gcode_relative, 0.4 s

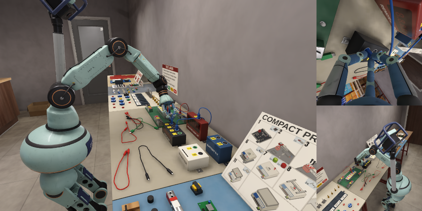R 555 -33 92, 9 -62 -78, 7 -77 63, 12, tips 0 -14 147, 8 10 147, -10 11 147. Base. Camera 235 -915 499, 25 91 -33, 96 -27 -1

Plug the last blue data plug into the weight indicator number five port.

G91 G1 X0.0 Y-3.1 Z7.7 A0.0 B0.0 C0.0 S0.0
M100 (index) 0.7 3.9 0.6
M100 (middle) 0.9 2.1 1.1
